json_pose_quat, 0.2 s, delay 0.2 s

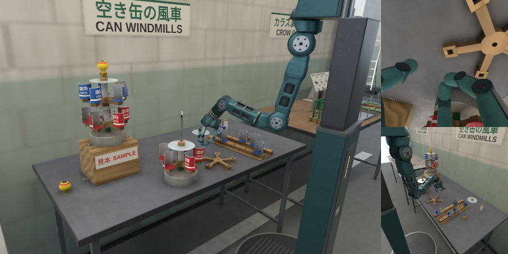R 468 134 99, 9 31 -95, -92 39 4, 29, tips 0 -50 153, 7 4 153, -8 5 153. Base. Camera -387 1195 643, 63 -71 -32, -74 -67 2
{"arm": {"position": [0.468, 0.134, 0.099], "rotation": [0.125, -0.542, 0.824, 0.104], "gripper": 0.029, "thumb": [0.000, -0.050, 0.153], "index": [0.007, 0.004, 0.153], "middle": [-0.008, 0.005, 0.153]}, "base": [0.000, 0.000, 0.000]}

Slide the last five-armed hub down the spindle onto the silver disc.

{"arm": {"position": [0.481, 0.096, 0.068], "rotation": [0.151, -0.494, 0.852, 0.084], "gripper": 0.028, "thumb": [0.000, -0.051, 0.153], "index": [0.007, 0.004, 0.152], "middle": [-0.007, 0.004, 0.152]}}
